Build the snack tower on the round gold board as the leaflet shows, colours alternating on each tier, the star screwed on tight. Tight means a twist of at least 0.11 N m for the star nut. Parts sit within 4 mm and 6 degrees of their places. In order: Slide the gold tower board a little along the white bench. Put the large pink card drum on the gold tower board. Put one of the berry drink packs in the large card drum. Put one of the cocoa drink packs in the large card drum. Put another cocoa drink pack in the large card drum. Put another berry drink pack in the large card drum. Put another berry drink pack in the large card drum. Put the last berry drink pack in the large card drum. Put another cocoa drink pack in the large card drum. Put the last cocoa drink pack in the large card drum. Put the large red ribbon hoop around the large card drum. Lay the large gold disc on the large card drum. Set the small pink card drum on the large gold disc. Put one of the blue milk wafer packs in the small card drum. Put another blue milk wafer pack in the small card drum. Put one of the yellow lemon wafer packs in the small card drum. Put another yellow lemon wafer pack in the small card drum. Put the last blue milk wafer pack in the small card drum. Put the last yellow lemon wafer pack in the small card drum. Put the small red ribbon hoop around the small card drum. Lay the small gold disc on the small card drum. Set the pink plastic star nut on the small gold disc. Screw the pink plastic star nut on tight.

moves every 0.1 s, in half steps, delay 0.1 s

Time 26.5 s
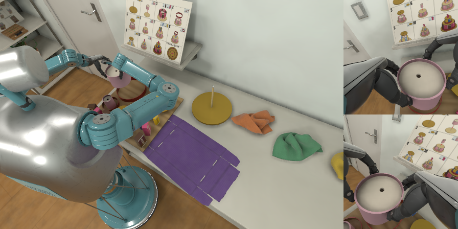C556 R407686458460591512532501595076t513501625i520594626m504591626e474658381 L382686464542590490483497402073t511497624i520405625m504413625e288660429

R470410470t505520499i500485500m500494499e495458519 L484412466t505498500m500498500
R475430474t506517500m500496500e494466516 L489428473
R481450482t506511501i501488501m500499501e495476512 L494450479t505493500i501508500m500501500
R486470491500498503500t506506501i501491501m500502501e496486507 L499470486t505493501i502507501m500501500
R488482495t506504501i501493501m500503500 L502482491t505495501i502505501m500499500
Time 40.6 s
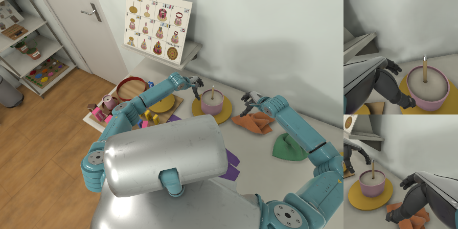C556 R561700389459590513530500595082t515498624i521595625m504595625e605660290 L513711428540591488476498403083t515502624i521404625m504404625e429665365

R547456412499492502500
R548456410500492500500
R548456410500492500500
R547454412499492502500
R549454413499492502500
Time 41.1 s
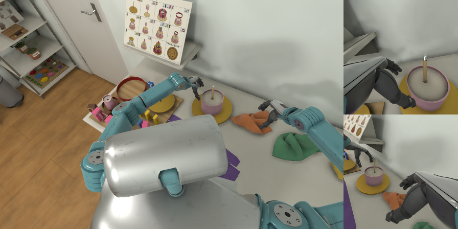C556 R575687363459590511524499597081t515498624i521595626m504595625e615650265 L513711427540591488476497403083t515502624i521404625m504404625e429665365

R549454413498492499500
R546458416500492500500
R539462428499494502500
R530470445499496502500
R521482465
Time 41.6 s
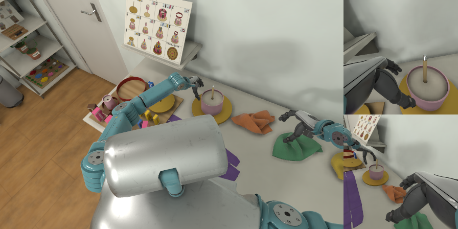C556 R587676341458591508518500598081t515498624i521595626m504595625e616635241 L513711427540591488476498403083t515502624i521404625m504404625e429665365

R512492482500498500500
R505496494
R501498498
hold
hold
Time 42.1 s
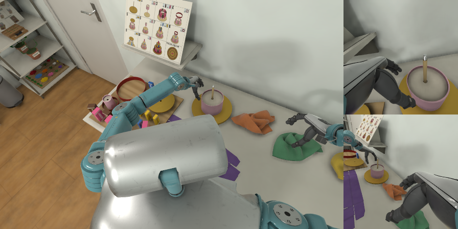C556 R590673336458591507516500599081t515498624i521595626m504595625e615632236 L513711428540591488476497403083t515502624i521404625m504404625e429665365

hold
Lt500502500i499498500m500509499
Lt500505500i497495500m500528490
Lt500508500i495492499m501546469
Lt500508499i495493498m502540456
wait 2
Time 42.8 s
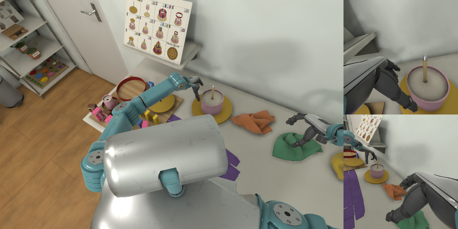C556 R590673336458591507516500599081t515498624i521595626m504595625e615632236 L513711428540591488476497403072t515510624i517396624m505451595e429665365

Lm500502493
Lm500500495
L491500495t500497501i500509502
L470498483502498501500t500491501i500515502
L445498470500496503500t500489501i500516501e429502495
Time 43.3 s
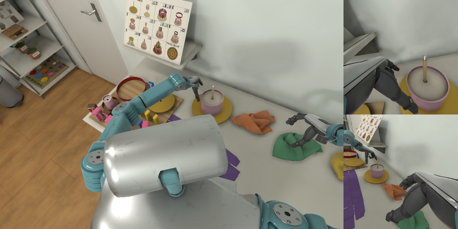C556 R590673336458591507516500599081t515498624i521595626m504595625e615632236 L513711427540591488476497403071t515512623i515396624m506456575e429665365

L422498459502496504500t500488500i500512500
L409498453501496506500t500489500i500504500
L404496449501494506500t500498500i500502500
L404496447501494506500t501489500i501513499m500500498
L404496447501496506500t500496500i500502500m500500499
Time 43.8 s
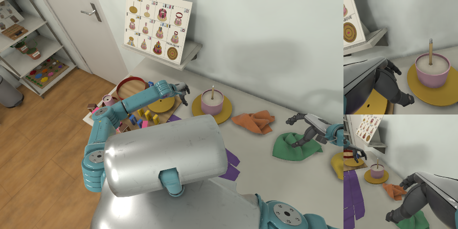C556 R590673336458590507516500599081t515498624i521595626m504595625e615632236 L492710417537593492481499402046t515496624i515413625m506456575e405665361

L404496449501496506500t500488500i500509500
L404496449501494506500t500501500i500494500m500500501
L403496448501494506500t500502500i500496500e413460451
L403498448501496506500
L404498449499496504500
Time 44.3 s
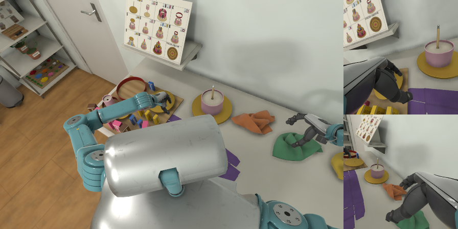C556 R590673336458590507516500599081t515498624i521595626m504595625e615632236 L467709403532594495486500401038t515490625i516417625m506456574e381660349

L404496449499494507500
L406498451499494507500
L415506453501494506500
L430518463
L461528478
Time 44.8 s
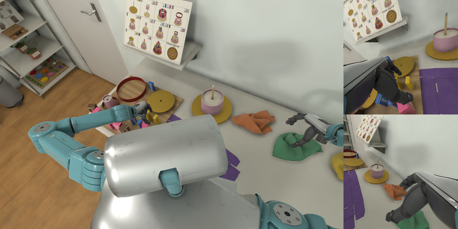C556 R590673336458590507516500599081t515498624i521595626m504595625e615632236 L442709389528596498491500400040t515491625i515416625m506456574e363644333

L485530493499500502500
L497520500
hold
hold
hold
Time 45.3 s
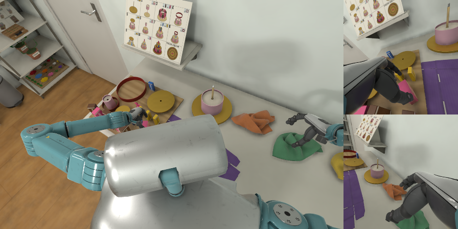C556 R590673336458591507516500599081t515498624i521595626m504595625e615632236 L436714387527596498492500400040t515491625i515416625m506456574e361642330

hold
L499512502500498500500
L496524502
L496528502
L497526500
L500524500
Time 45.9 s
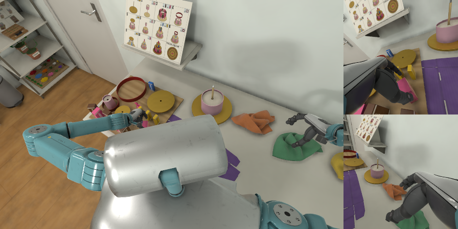C556 R590673336458591507516500599081t515498624i521595626m504595625e615632236 L436718387527596498492500400040t515491625i515416625m506456574e362644330

L500520500
L500512500
hold
hold
hold
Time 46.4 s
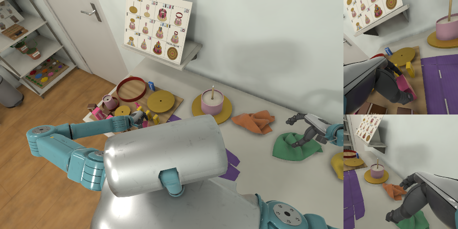C556 R590673336458591507516500599081t515498624i521595626m504595625e615632236 L436722387527596498492500400040t515491625i515416625m506456574e362646331

Lt500495500i500505500
hold
Lt500495500i500505500
Lt500496500i500505500
Lt500497500i500505500
Lt500497500i500505500
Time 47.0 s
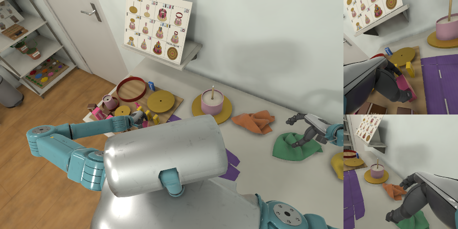C556 R590673336458591507516500599081t515498624i521595626m504595625e615632236 L436722387527596498492500400031t515485625i515422626m506456574e362646331

Lt500496500i499500500
Lt500501500i499501500
Lt501494499i501508499m500500499
Lt501487498i502517497m500500497
Lt501480496i502520495
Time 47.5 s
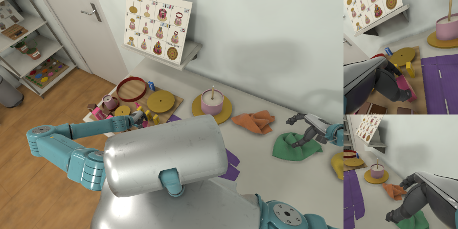C556 R590673336458591507516500599081t515498624i521595626m504595625e615632236 L436722387527596498492500400028t515483624i515425626m506456574e362646331

Lm500500497
L500486500t502479496i502520496m500500497
L503458500m500500497
L523438498502502501500m500500497
L554432495502508501500
L583444491500512500500m500500497
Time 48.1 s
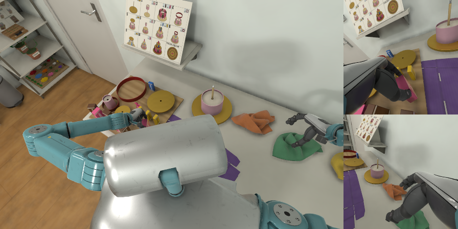C556 R590673336458591507516500599081t515498624i521595626m504595625e615632236 L437715387527596498492500400027t515483624i515426626m506456568e362643331

L601464488500512500500e545552553
L610478490500512500500m500500497e561560564
L613480495500512500500e576560568
L612480502500512500500
L610480511500512500500m500499498
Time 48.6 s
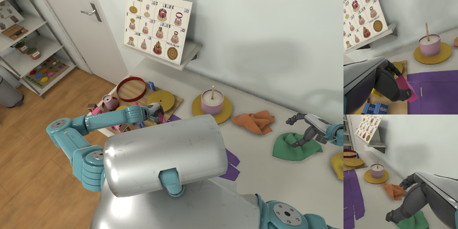C556 R590673336458591507516500599081t515498624i521595626m504595625e615632236 L463705384526596495481500402027t515483624i515427626m506456564e375656345

L610480518500514500500
L609480525500518500500
L608480532501520498500e595506548
L606480536501518498500e595498542
L604480537501516498500e598494535
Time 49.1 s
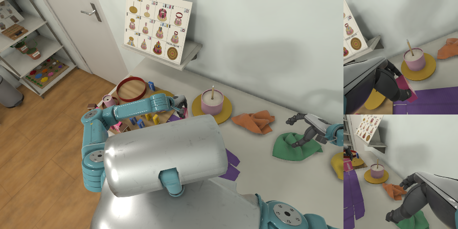C556 R590673336458591507516500599081t515498624i521595626m504595625e615632236 L493700390524597491467499406027t515483624i515427626m506455562e400664360

L604480537501514498500e601490529
L607480537501514498500e601484522
L607480537501514498500
L606480538501514498500
L604480537501514498500
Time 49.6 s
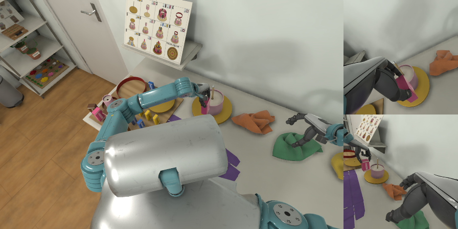C556 R590673336458591507516500599081t515498624i521595626m504595625e615632236 L518696399523597488455499411027t515483624i515427626m506455562e428660367

L602482537501514498500
L597486536501514498500
L572500529501510498500
L538520516
L511526509
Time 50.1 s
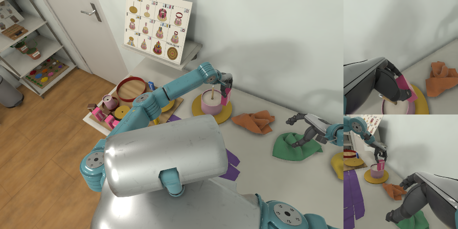C556 R591673336458591507516500599081t515498624i521595626m504595625e615632236 L547692408521596484443499418027t515483624i515426626m506455562e457652364

L501516506
hold
L500500500503500500500
hold
hold
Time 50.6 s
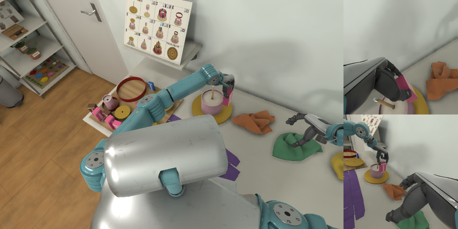C556 R590673336458591507516500599081t515498624i521595626m504595625e615632236 L548695409521597485443500418027t515483624i515427626m506455562e459653363

hold
hold
L502526501502500504500
L502554504502500507500e518504491
L503574503e516506490
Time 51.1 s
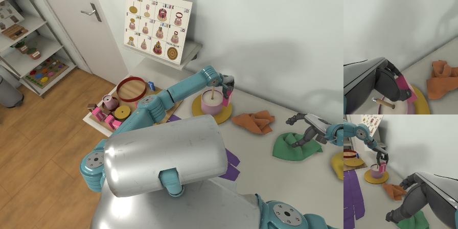C556 R590673336458591507516500599081t515498624i521595626m504595625e615632236 L548699409519597486443500418027t515483624i515426626m506455562e460654362

R500500500 L500578503502500501500e515510489
L497578500e516516487
L497570500e518518484
L495548503
L491524508
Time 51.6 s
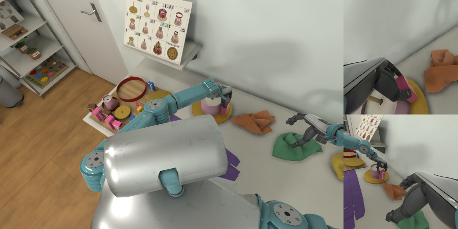C556 R590673336458591507516500599081t515498624i521595626m504595625e615632236 L548719410518597487443499418027t515483624i515426626m506455562e464657359

L492510506
L495506503500500497500
hold
L499500502498500499500
hold
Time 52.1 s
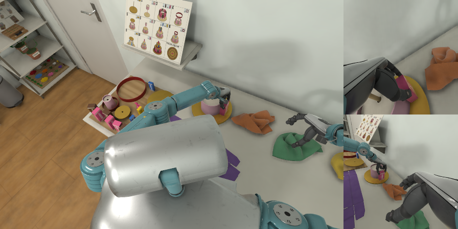C556 R590673336458591507516500599081t515498624i521595626m504595625e615632236 L547721411519597486443500418027t515483624i515427626m506455562e464659358

L500500500
Lt501484497i502515497
Lt500495499i500505499
Lt500501500i500499500
Lt500501500i500499500
Lt500502500i500498500
Lt500502500i500498500
Lt500505500i500493500m500501502
Lt500504500i500495500m500501506
Lt500501500m500502507
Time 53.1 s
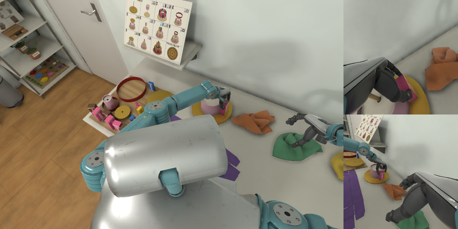C556 R590673336458591507516500599081t515498624i521595626m504595625e615632236 L547721411519597486443500418034t515487624i515422626m506455563e464659358

Lm500501507
L500498500m500500506
L501486498
L501472498
L500454497
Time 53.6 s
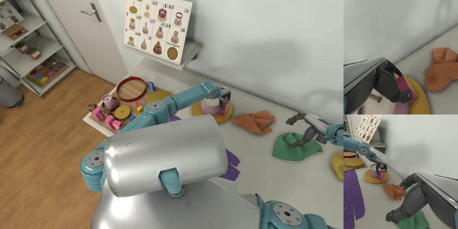C556 R590673336458591507516500599081t515498624i521595626m504595625e615632236 L547720411520597486443500418036t515488624i515419626m506457573e464659358

L494442495m500500501
L466450485500500503500
L436472470502502504500e402490540
L413488461502502504500
L401496454502500504500
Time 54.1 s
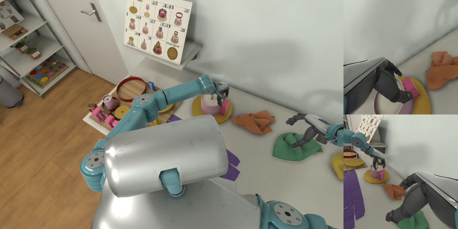C556 R590673336458590507516500599081t515498624i521595626m504595625e615632236 L540709407518598487442500418036t516488624i515419626m506457574e450655366

L396500453
L392502455500500503500
L391502459499502504500e390494495
L389502465501502506500e394488487
L388502472e396488479
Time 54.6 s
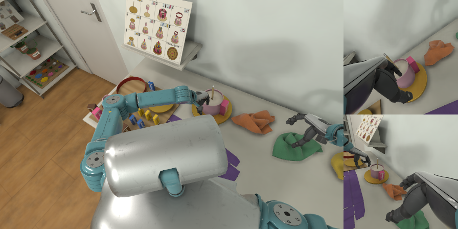C556 R590673336458590507516500599081t515498624i521595626m504595625e615632236 L513708396516598490443501418036t516488624i515419626m506457574e418655368

L387504477501500506500e396486471
L388502482502502507500
L385502488502502507500
L384502490502500507500
L386502491503500505500
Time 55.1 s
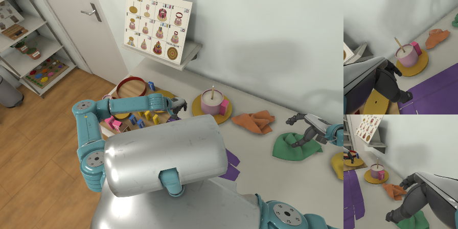C556 R590673336458590507516500599081t515498624i521595626m504595625e615632236 L483708390511599492442500419036t516488624i515419626m506457574e391651360

L386502494503502505500
L386502494502502504500
L386500491502500504500
L386500491501500506500
L387500492502500507500
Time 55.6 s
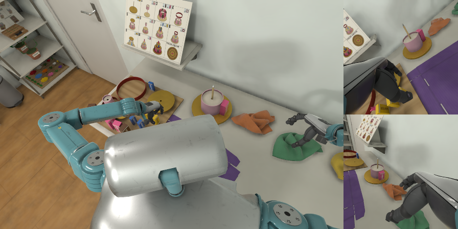C556 R590673336458590507516500599081t515498624i521595626m504595625e615632236 L452708388507600496442501419036t516488624i515419626m506457574e369643342

L386502494503500505500
L387502492502500504500
L387502492502500504500
L391504493503500505500e477472434
L397512493
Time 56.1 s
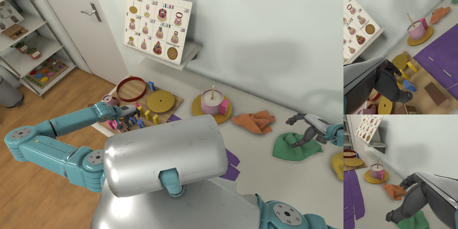C556 R590673336458590507516500599081t515498624i521595626m504595625e615632236 L421708386503600498441500419036t516488624i515419626m506457574e357633321

L426522496503500503500
L463534498
L490530500
hold
L500502500
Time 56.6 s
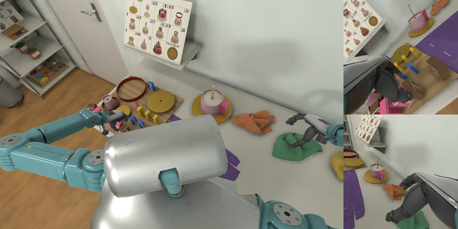C556 R590673336458591507516500599081t515498624i521595626m504595625e615632236 L405714385501600500441501419036t516488624i515419626m506457574e355630314

L500500500
hold
hold
L500512500499500502500t500503500i500497500
L500524500
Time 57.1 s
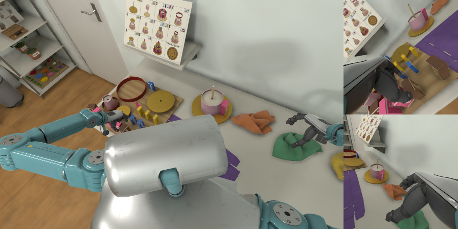C556 R590673336458591507516500599081t515498624i521595626m504595625e615632236 L405715385501600500441500419036t516488624i515419626m506457574e355630314

L502528501
L500526500
L500522500
L501518498
L500512500t500501500
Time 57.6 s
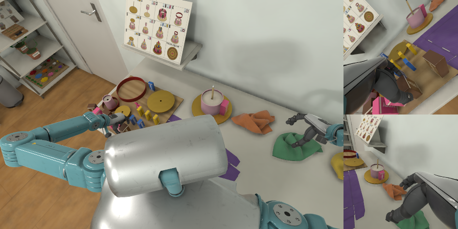C556 R590673336458591507516500599081t515498624i521595626m504595625e615632236 L405722385500600499441500419040t515490624i515416626m506457574e356632318

hold
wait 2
Lt500495500i500504500
hold
hold
Lt500496500i500505500
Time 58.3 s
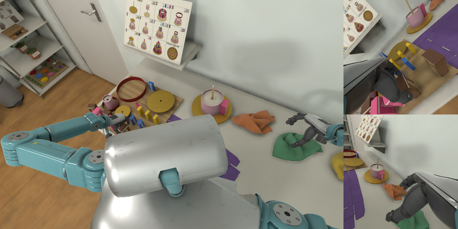C556 R590673336458591507516500599081t515498624i521595626m504595625e615632236 L405723385500600499441500419036t515488624i515419626m506457574e356633318

Li500505500
Lt500497500i500505500
Lt500496500i500501500
Lt500496500
Lt500500499i500502500
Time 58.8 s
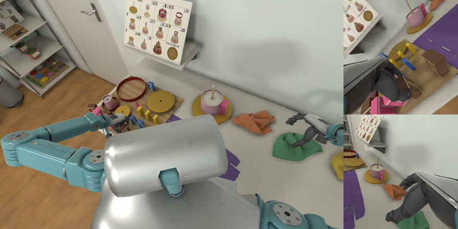C556 R590673336458591507516500599081t515498624i521595626m504595625e615632236 L405723385500600500441500419029t515484625i515423626m506457574e356633318

Lt500494499i501511498m500500499
Lt501487498i502518497m500500497
Lt501480496i502521495
L500486500m500500497
L500460500t501479496i502520495m500500497
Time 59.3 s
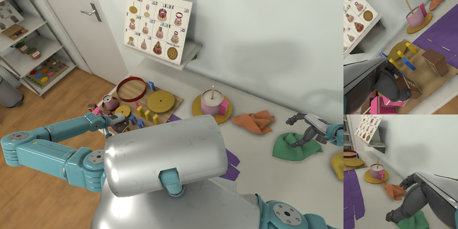C556 R590673336458591507516500599081t515498624i521595626m504595625e615632236 L405723385500600499441500419027t515483624i515426625m506457572e356633318

L509432502500502500500m500500497
L526414503500504500500m500500497
L550418505500510500500
L576438508500516500500t502479496m500500497
L595462511498520499500
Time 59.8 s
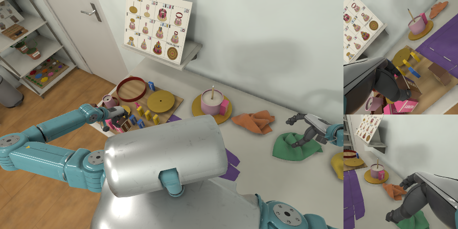C556 R590673335458591507516500599081t515498624i521595626m504595625e615632236 L411706385500600500439500421026t515483624i515426625m506457567e355629314

L605478511498520499500m500500497
L608486511500518500500
L608490511500518500500
L609490512501518498500m500499499e547530581
L609490512501516498500e553522580
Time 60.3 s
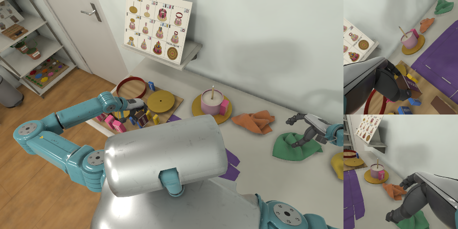C556 R590673336458591507516500599081t515498624i521595626m504595625e615632236 L438700388500600499426499433026t515482624i515426625m506457564e362637332

L608488511500516500500e560520578
L608488511500518500500
L606488513501518498500
L608490511501518498500
L608490511502518501500
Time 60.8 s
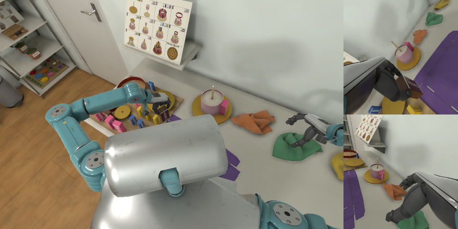C556 R590673336458591507516500599081t515498624i521595626m504595625e615632236 L467697392500600499416499446027t515482624i515426625m506456563e379643353

L609488512502518501500
L608488514501518498500
L606490513501518498500e595500539
L606490510501518498500e600496533
L608488511501518498500e603496526
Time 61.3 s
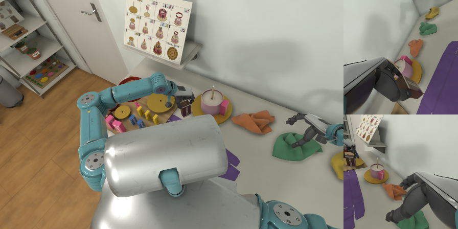C556 R590673336458591507516500599081t515498624i521595626m504595625e615632236 L495694395499600499408499461027t515482624i515426625m506456563e404646367

L608488511501518498500
L608488511501518498500
L602492512501518498500
L595496511501518498500
L570506509503514500500
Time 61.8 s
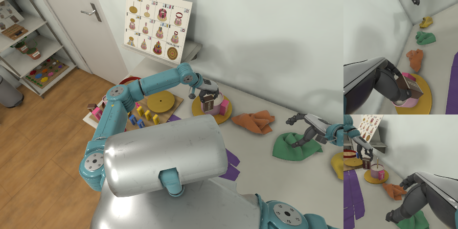C556 R590673336458591507516500599081t515498624i521595626m504595625e615632236 L524692399500600499403499477027t515482624i515426625m506456563e433645371

L536522504
L510526503
hold
hold
L500500500
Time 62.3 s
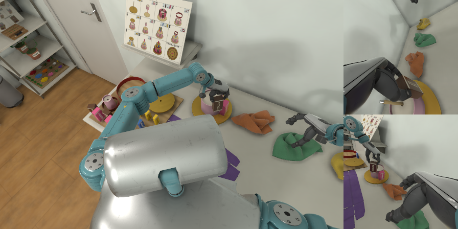C556 R590673336458591507516500599081t515498624i521595626m504595625e615632236 L534696400499600500401499483027t515482624i515426625m506456563e444647369

hold
hold
hold
L501512498507502501500
L503528497513502500500
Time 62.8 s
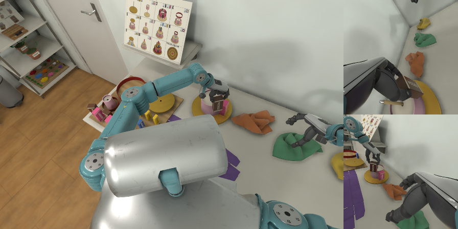C556 R590673336458591507516500599081t515498624i521595626m504595625e615632236 L534696400500600501401500483027t515482624i515426625m506456563e444647369

L501548498510502500500
L500564500506502499500e501524496
L500572500
L499570502
L499564502
